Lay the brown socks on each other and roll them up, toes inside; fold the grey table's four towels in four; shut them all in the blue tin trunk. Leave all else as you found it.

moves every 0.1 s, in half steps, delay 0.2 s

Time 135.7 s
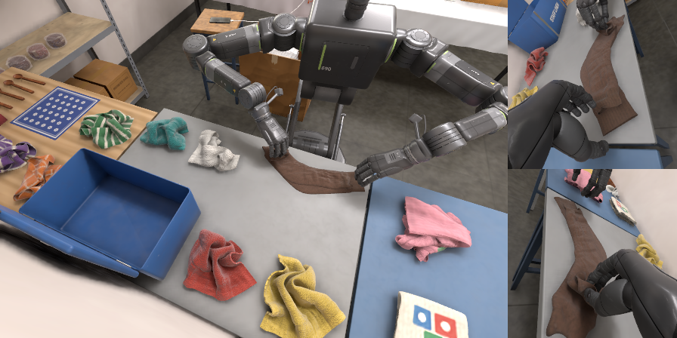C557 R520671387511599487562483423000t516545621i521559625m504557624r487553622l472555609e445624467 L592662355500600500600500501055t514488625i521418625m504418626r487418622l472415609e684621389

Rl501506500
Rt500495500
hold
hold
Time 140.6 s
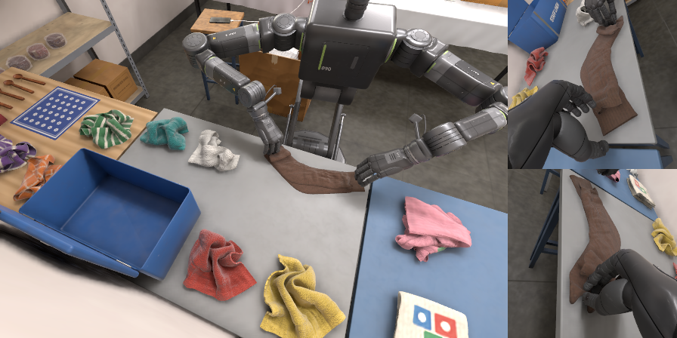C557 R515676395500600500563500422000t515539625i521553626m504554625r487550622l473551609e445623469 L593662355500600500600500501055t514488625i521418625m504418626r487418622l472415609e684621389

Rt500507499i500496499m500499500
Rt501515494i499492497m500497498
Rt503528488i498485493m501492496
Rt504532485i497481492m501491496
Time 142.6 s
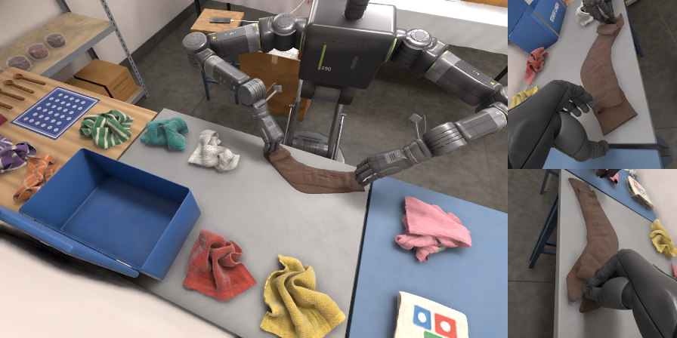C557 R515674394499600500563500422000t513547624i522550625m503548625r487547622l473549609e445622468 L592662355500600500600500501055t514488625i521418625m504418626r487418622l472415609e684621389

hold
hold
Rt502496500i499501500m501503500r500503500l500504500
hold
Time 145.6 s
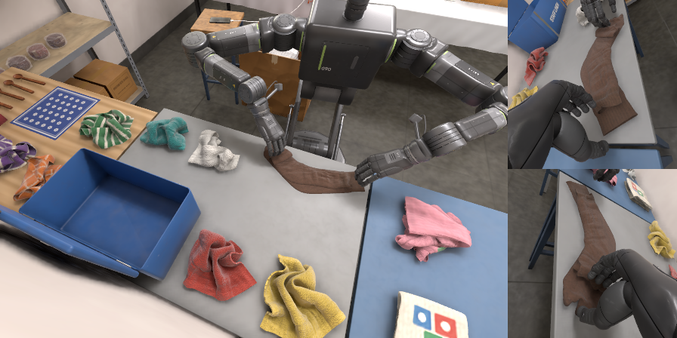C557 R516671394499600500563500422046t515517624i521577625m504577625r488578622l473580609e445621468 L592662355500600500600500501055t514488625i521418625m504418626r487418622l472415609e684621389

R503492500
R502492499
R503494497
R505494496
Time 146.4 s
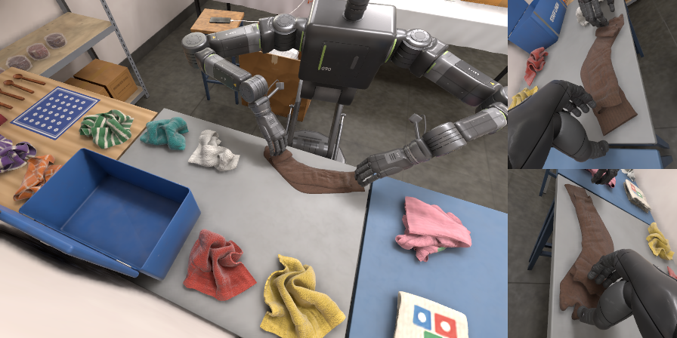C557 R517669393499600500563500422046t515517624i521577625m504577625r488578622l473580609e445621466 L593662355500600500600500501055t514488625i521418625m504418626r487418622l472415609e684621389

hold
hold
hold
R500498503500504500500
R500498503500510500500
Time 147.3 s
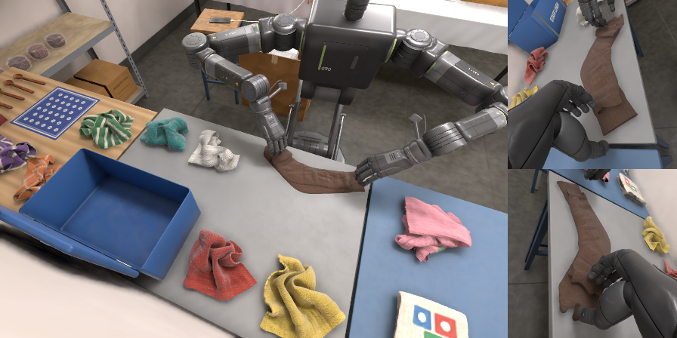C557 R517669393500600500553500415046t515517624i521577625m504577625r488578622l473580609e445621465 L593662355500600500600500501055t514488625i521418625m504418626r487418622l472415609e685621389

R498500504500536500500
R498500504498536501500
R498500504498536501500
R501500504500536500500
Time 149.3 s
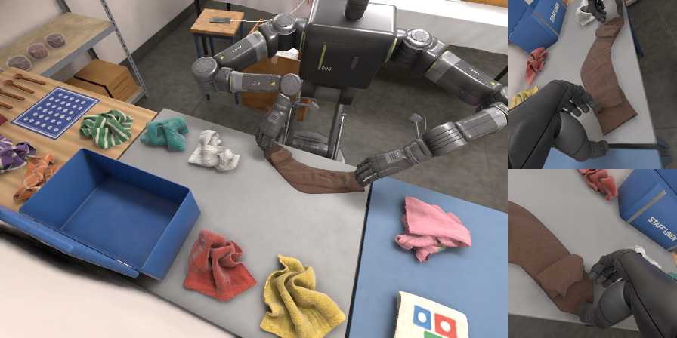C557 R515671395499600500434500425046t515517624i521577625m504577625r488578622l473580609e457628438 L593662355500600500600500501055t514488625i521418625m504418626r487418622l472415609e684620389

R500504503500520500500
R500506503500512500500e507490486
R500508503500506500500
R498510501e502486496
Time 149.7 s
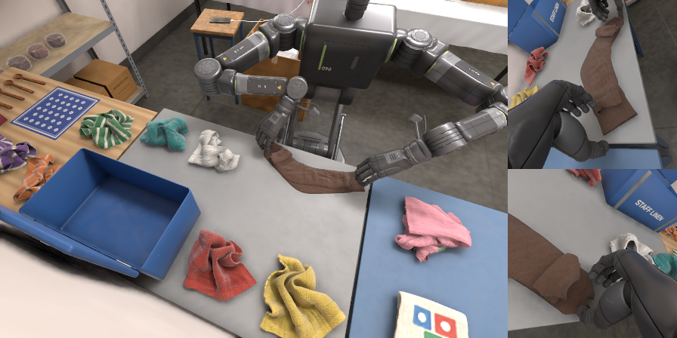C557 R515672395500600500423500436046t515517624i521577625m504577625r488578622l473580609e460626433 L593662355500600500600500501055t514488625i521418625m504418626r487418622l472415609e685621389

R500510503e500486497
R498508501e503486497
R501510502e500490497
R501508502e500488497
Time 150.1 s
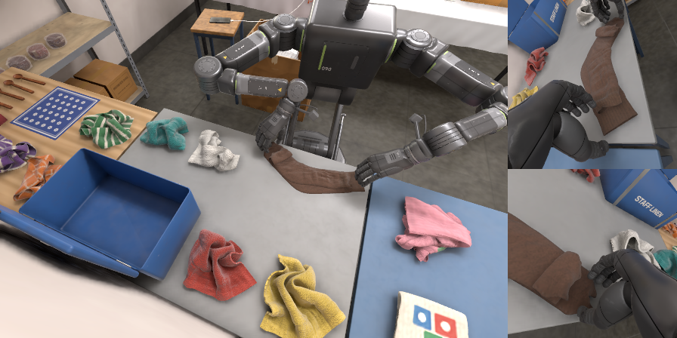C557 R515674395499600500422500437046t515517624i521577625m504577625r488578622l473580609e460624433 L593662355500600500600500501055t514488625i521418625m504418626r487418622l472415609e685621389

R500506503e500488497
R500504503e500488497
hold
hold
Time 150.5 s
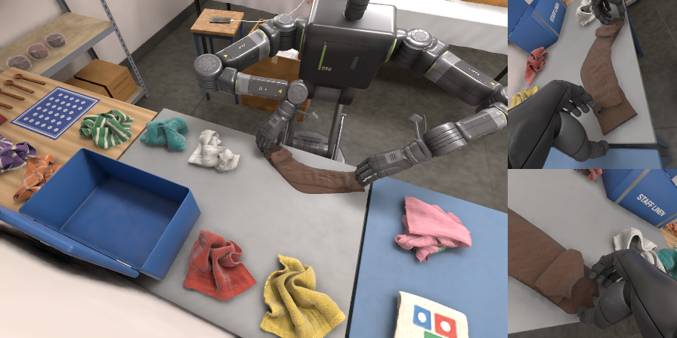C557 R515676395500600500422500437046t515517624i521577625m504577625r488578622l473580609e460622432 L593662355500600500600500501055t514488625i521418625m504418626r487418622l472415609e685621389

hold
Rt500502500i499498500m500498500r500498500l500498500
Rt501506500m500499500r500494500l500494500
Rt501510499i500495500m500498500
Rt501512498i500494499m500497499l500496500
Rt500510498i500494499m500496499r500497500l500497500
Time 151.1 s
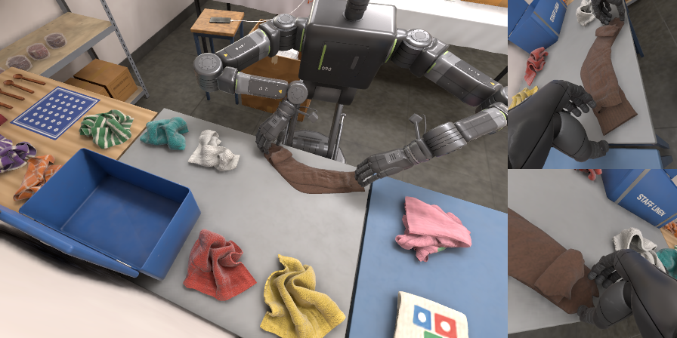C557 R515676395499600500422499437042t515519624i521576625m504576625r488575622l473577609e460621432 L593662355500600500600500501055t514488625i521418625m504418626r487418622l472415609e685621389

Ri500496500m500496500r500497500l500497500
Rt500503500i500497500m500497500r499497500l500497500
Rt500502500i500497500m500497500r499497500l500497500
Rt500503500i500496500m500497500r500497500l500497500
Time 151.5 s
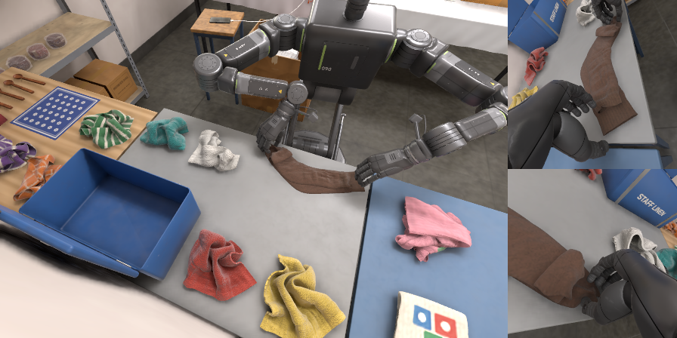C557 R515676395499600500422500437024t516531622i521570625m504572625r488570622l473572609e460621432 L593662355500600500600500501055t514488625i521418625m504418626r487418622l472415609e685621389

Rt500503500i500496500m500497500r500497500l500497500
Rt500504499i500496499m500497500r500497500l500497500
Rt500505499i500496499m500497500r500497500l500497500
Rt500505499i500496500m500497500r500497500l500497500
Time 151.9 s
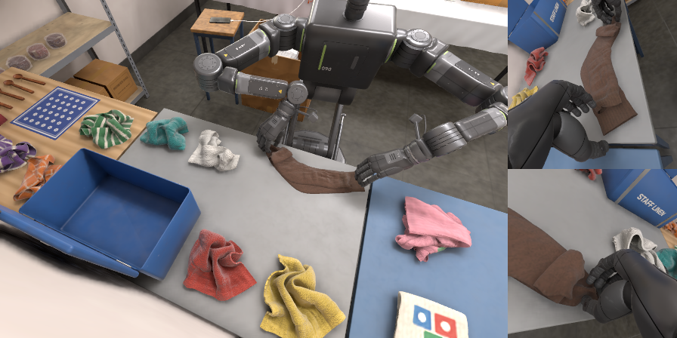C557 R515676395499600500422500437017t516534622i521565625m504568625r487566622l473568609e460621432 L593662355500600500600500501055t514488625i521418625m504418626r487418622l472415609e685621389

Rt500506498i500496499m500497499
Rt501508498i500495499m500496499r500498500l500497500
Rt501508498i500495499r500498500
Rt501508497i500495499m500496499
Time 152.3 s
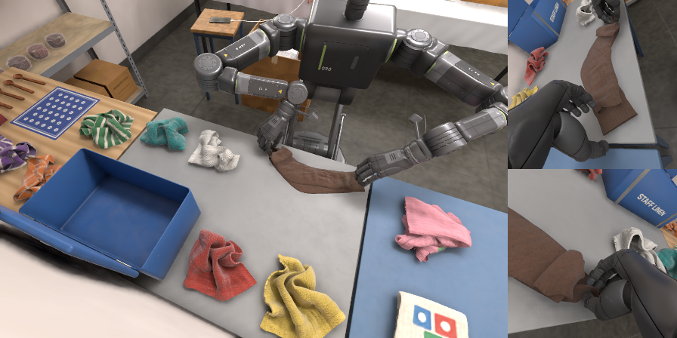C557 R515676396500600500422500437007t516541621i521561623m504564624r487562622l473565609e460621432 L593662355500600500600500501055t514488625i521418625m504418626r487418622l472415609e685621389

Rt501511496i500492498m501495499r500497500l500498500
Rt501512495i499491497m501495499l500498500
Rt501514494i499490497m500495499r500498500l500498500
Rt501515493i499489496m500494498r500498500l500498500
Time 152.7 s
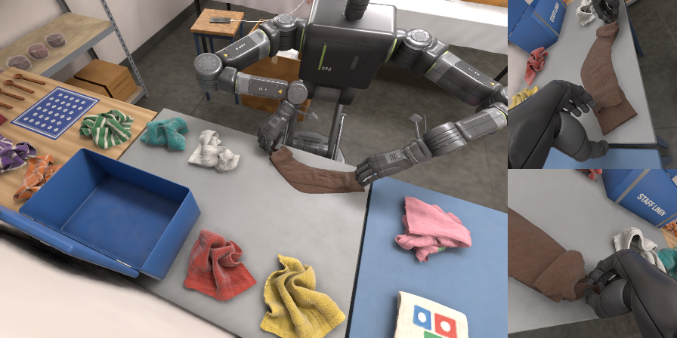C557 R515676396500600500422500437000t516544621i521559624m504561624r487559622l473561609e460621432 L593662355500600500600500501055t514488625i521418625m504418626r487418622l472415609e685621389

hold
Rt502516493i500488496r500498500l499498500
Rm500494498
hold
Rt501516492i499487495m500493498r500499500l500499500
Rt501517492
Rl500499500
Ri499486495r500499500l500499500
hold
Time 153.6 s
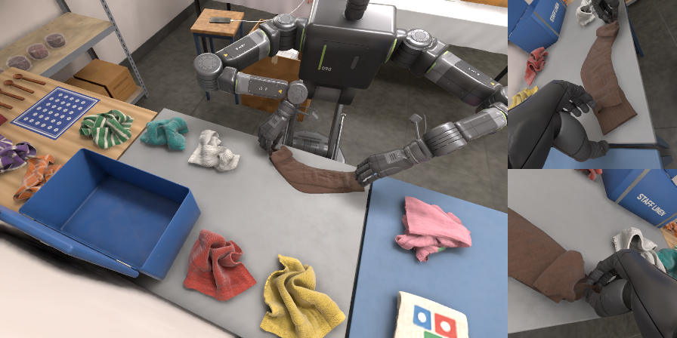C557 R515676395500600500422500437000t516545621i521559625m503559625r487555622l472557609e460621432 L593662355500600500600500501055t514488625i521418625m504418626r487418622l472415609e685621389

Rm501493497
Rl500499500
R498498501
Re499486498
R500494500
R502492499e500478494
R502490499t502518492r500499500e503478495
R502488499e503476495
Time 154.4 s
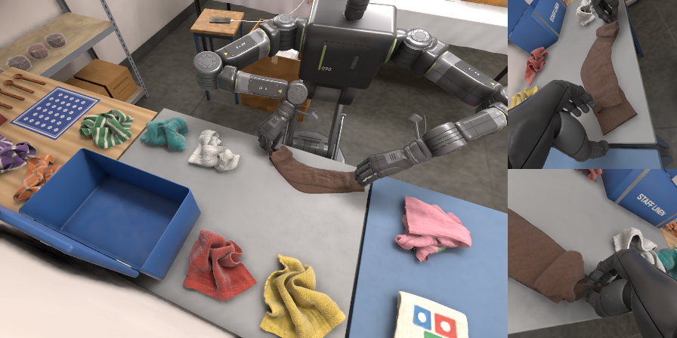C557 R515676395500600500422500437000t516544621i521559625m504559625r487555622l472556609e460618431 L593662355500600500600500501055t514488625i521418625m504418626r487418622l472415609e685621389

R502488499e503478495
R502488499t502518491i500485494e503478495
R500490500m500493497e506480495
R500492500e505480496
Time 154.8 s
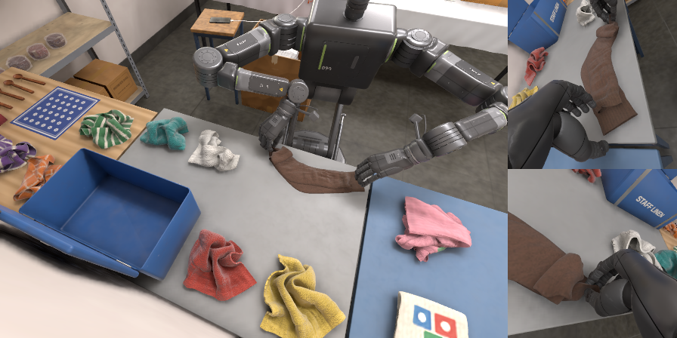C557 R515674395500600500422500437000t517545621i521560625m504559625r487554622l472556609e460613430 L593662355500600500600500501055t514488625i521418625m504418626r487418622l472415609e685621389

Re503484497
R501496502i498485495l500499500
Rm501494498
hold
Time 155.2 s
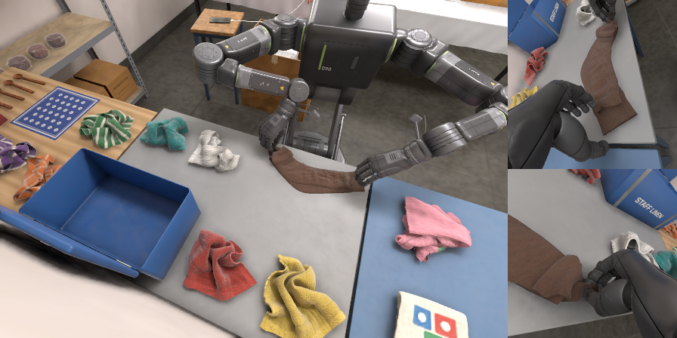C557 R515673394500600500422500437000t518545621i522559625m503557624r487554622l472556609e461610430 L593662355500600500600500501055t514488625i521418625m504418626r487418622l472415609e685621389

Rt501519491i499484494m501494498r500499500
Rl500499500
R500498503501500502500
R500496500r500499500e508490493
R503492497505500503500e512478487
R503490495508500506500m500493497e520472480
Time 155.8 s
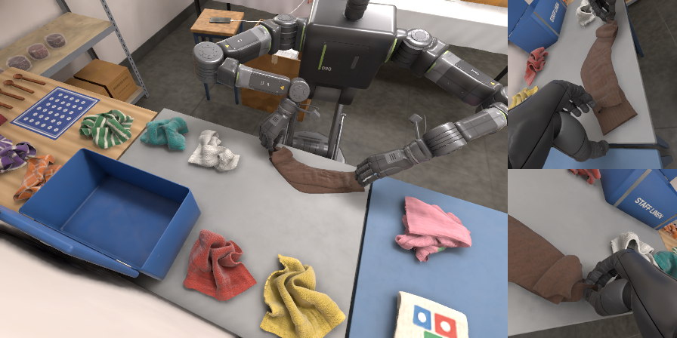C557 R516673394499600500422500437000t518545622i523559625m504557625r487553622l472555609e461610430 L593662355500600500600500501055t514488625i521418625m504418626r487418622l472415609e685621389

R506486492511500509500e523470475
R506486492511500509500e527470474
R508486491512500511500e529470472
R508486491513500510500e529470475
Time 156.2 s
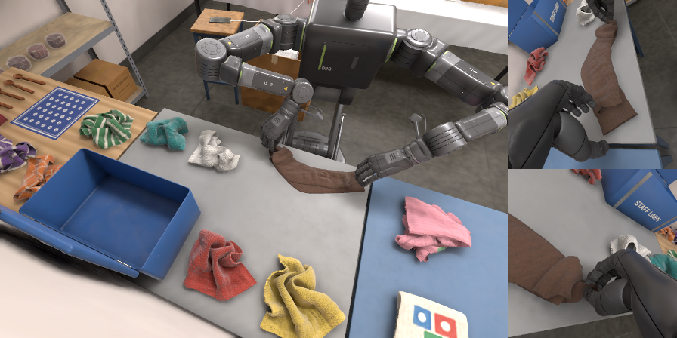C557 R516671393494600506422500437000t518545622i523559626m504556624r487552622l472554609e466603425 L593662355500600500600500501055t514488625i521418625m504418626r487418622l472415609e685621389

R508484491513500510500e530472477
R508486491511500509500e527472479
R508488491511500509500e531474478
R509492489511500509500e531478478
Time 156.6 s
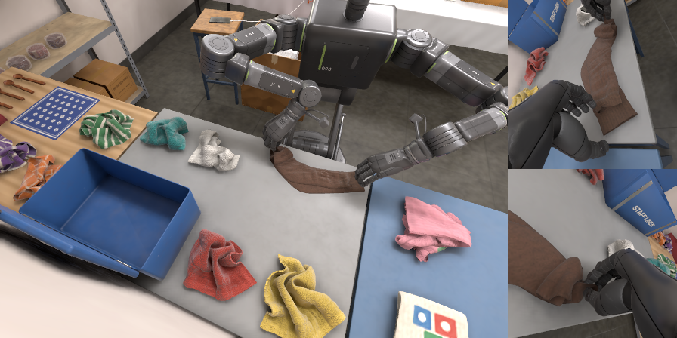C557 R518669392488598514422500437000t518545622i523559626m504556624r487552622l472554609e470599421 L593662355500600500600500501055t514488625i521418625m504418626r487418622l472415609e685621389

R509492489509500508500e531476481
R511492488509500508500e536478480
R511492488509500508500e534478481
R511494488511500509500t501519491e534480481
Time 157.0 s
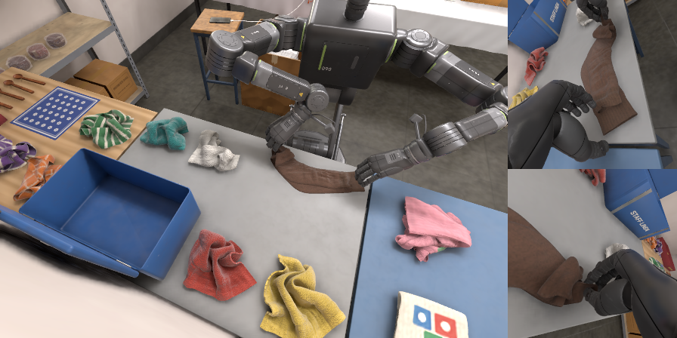C557 R519667389482596522422500437000t518545622i523559626m504556624r487552622l472554609e477594417 L593662355500600500600500501055t514488625i521418625m504418626r487418622l472415609e685621389

R509494489509500508500e534480484
R509494489509500508500e537480484
R509494489509500508500i497483494e537484484
R510496487511500509500e537484484
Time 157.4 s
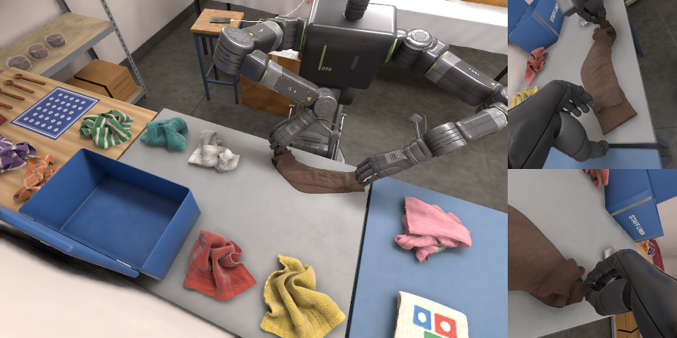C557 R521666387476593528422499437000t518545622i523559626m504555624r487552622l472554609e484590413 L593662355500600500600500501055t514488625i521418625m504418626r487418622l472415609e685621389

R510498487512500508500t501520490r500499500l500499500e537490484
R511500488511500506500e529500485
R511502488509500508500
R509502489509500508500
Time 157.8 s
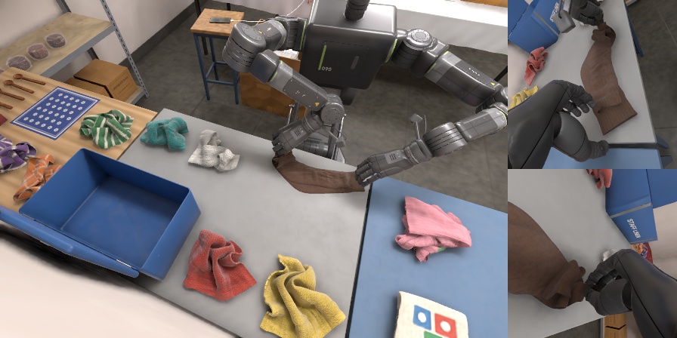C557 R523665384471589535422500437000t517545622i520559626m504555624r487552622l472554609e492587410 L593662355500600500600500501055t514488625i521418625m504418626r487418622l472415609e685621389

R508502488509500508500
R508502488508500506500
R506500492505500506500i500482493
R505500496504500505500
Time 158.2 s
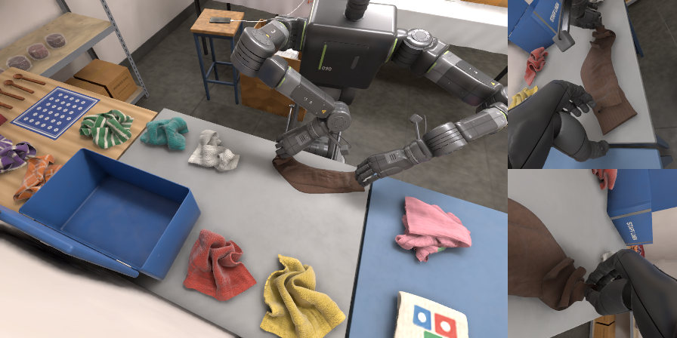C557 R525666381466584542422500437000t517546622i520559626m503555624r487552622l473553609e499589406 L593662355500600500600500501055t514488625i521418625m504418626r487418622l472415609e685620389

R502500499
Rm501494497
R498498501500500500500
hold
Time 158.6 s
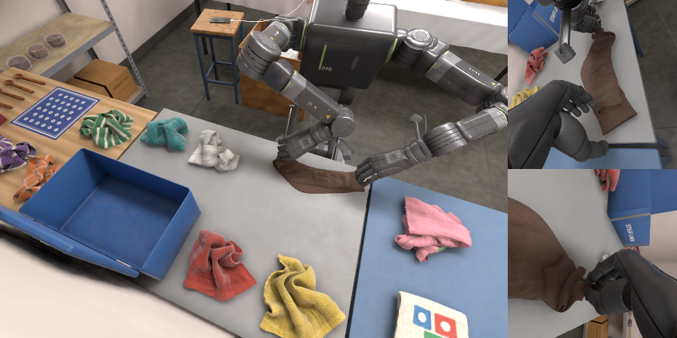C557 R526666380464582545422500437000t518546622i523559626m504555624r487552622l473553609e501589405 L593662355500600500600500501055t514488625i521418625m504418626r487418622l472415609e685620389

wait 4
R497498503
hold
hold
hold
R500498500
R502500499
R505502496501500502500
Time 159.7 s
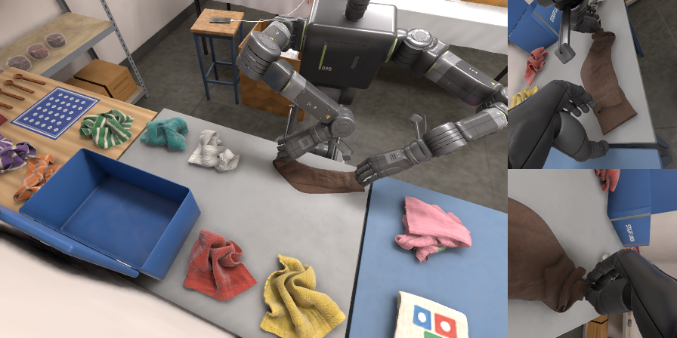C557 R526666380464582545422500437000t518546622i523559626m504555624r487552622l473553609e501589405 L593662355500600500600500501055t514488625i521418625m504418626r487418622l472415609e685620389

R506504495
R508504491
R508506491
R508506491500500500500
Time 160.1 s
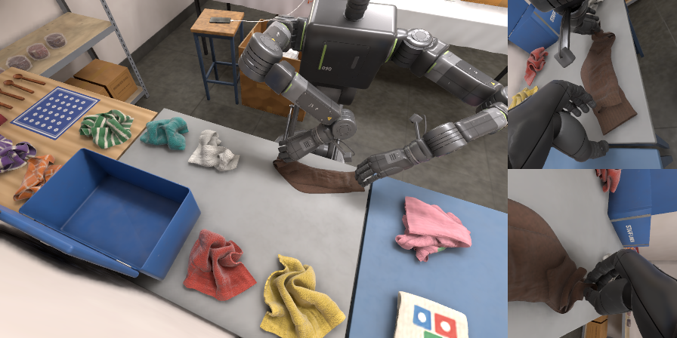C557 R527667379463581545422500437000t518546622i523559626m504555624r487552622l473553609e502590405 L593662355500600500600500501055t514488625i521418625m504418626r487418622l472415609e685620389

R508506491501500502500
R506508492
R506508492
R505508493
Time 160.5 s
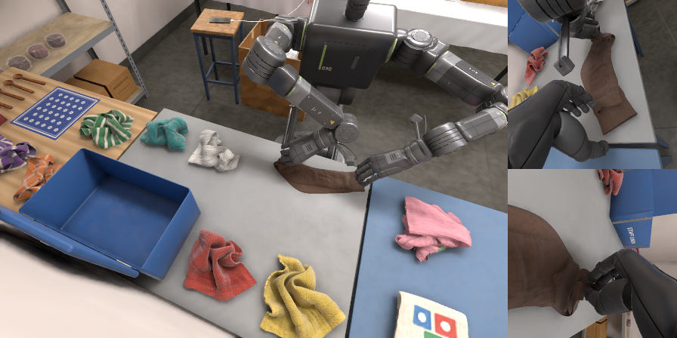C557 R529668377463581546422499437000t518546622i523559626m504555624r487552622l473553609e505592403 L593662355500600500600500501055t514488625i521418625m504418626r487418622l472415609e685620389

R506508495
R505506496
hold
R500500500
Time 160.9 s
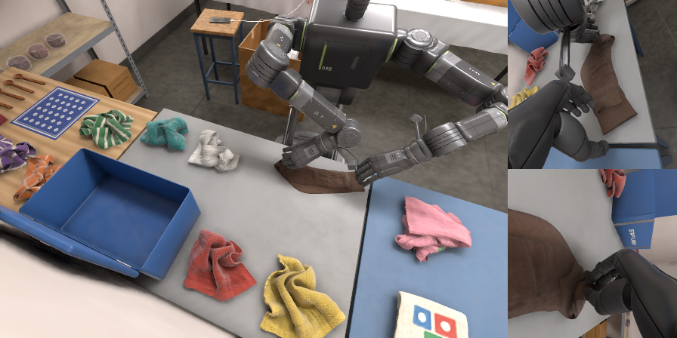C557 R531670375462580546422499437000t518546622i523559626m504555624r487552622l473553609e507594402 L593662355500600500600500501055t514488625i521418625m504418626r487418622l472415609e685620389

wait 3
Rt500517492i497485494m500495498r500501500l500501500
Rt499503498i498494497m500502500r500507500l499507500
Rt498487502i499503499m500509501r500514500l500513500
Rt498482503i500507500m500511501r500510500l500509500
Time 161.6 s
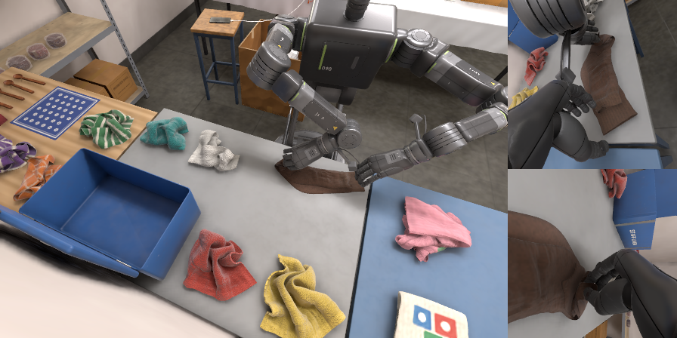C557 R531671374462581546422499437000t518546622i522559626m504555624r487552622l473554609e507595402 L593662355500600500600500501055t514488625i521418625m504418626r487418622l472415609e685620389

Rt498481503i499508500m500510501r500508500l500508500
Rt499490501i500505500m500504500
Rt500497500i500501500l500503500
hold
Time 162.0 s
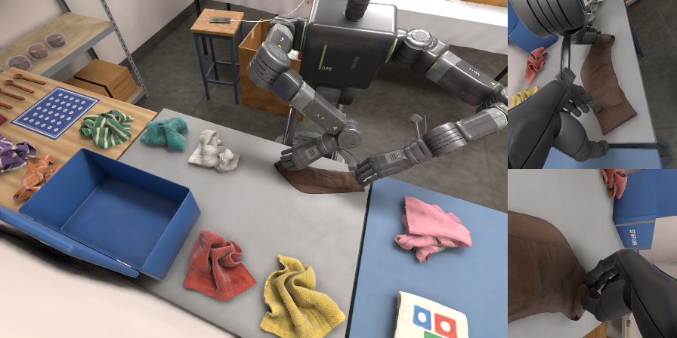C557 R531671374462581546422499437021t515530624i521565626m504566625r487564622l472566609e507595402 L593662355500600500600500501055t514488625i521418625m504418626r487418622l472415609e685620389

Rt500501500
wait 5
R498494501499500498500t500494500i500506500m500505500r500506500l500506500
R500490500496500495500t500492500i500508500m500508500r500508500l500508500
R502482499492500494500l500507500
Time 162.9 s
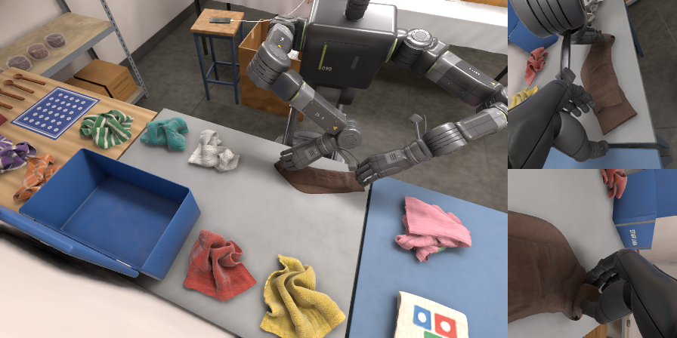C557 R531671374463581546422499437027t515526624i521568626m504568625r487568622l472570609e507594402 L593662355500600500600500501055t514488625i521418625m504418626r487418622l472415609e685620389

R503478497491498492500t500499500i500501500m500501500r500501500l500501500
R502476499488494489500t500496500i500504500m500504500r500504500l500504500
R501476502487488488500t500490500i500510500m500509500r500510500l500510500
R498482504488482486500t500489500i500510500m500510500r500511500l500508500e470472518
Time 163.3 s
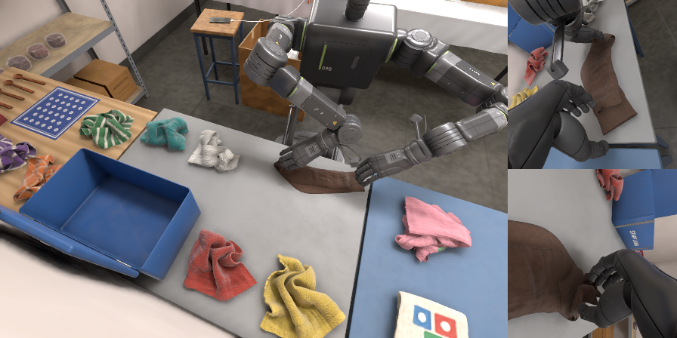C557 R532668373466584541423500436038t515520624i521573626m504574625r487574622l473576609e505592403 L593662355500600500600500501055t514488625i521418625m504418626r487418622l472415609e685620389

R497484505488476484500t500493500l500505500
R495488507488472484500l500502500
R495488510486470483500
R495488510486470483500
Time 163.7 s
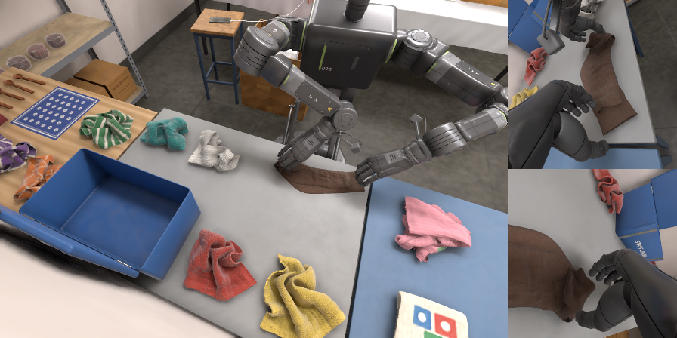C557 R532664373471592527434502425059t515510624i521584626m504584625r487585622l472586610e496586408 L593662355500600500600500501055t514488625i521418625m504418626r487418622l472415609e685621389

R494488508487470482500
R494490508488470484500
R494490508488470484500
R495488510486470483500
